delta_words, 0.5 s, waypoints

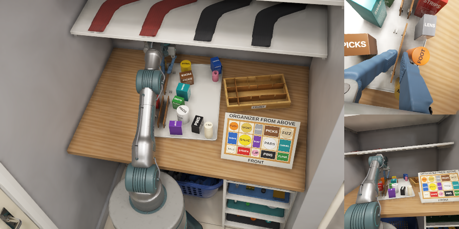R -169 1453 1394, -5 93 -37, -99 0 14, 12. Base. Camera 1526, -7 79 61, 100 9 0

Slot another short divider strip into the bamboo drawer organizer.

R right 3 down 39 near 1 B500500500
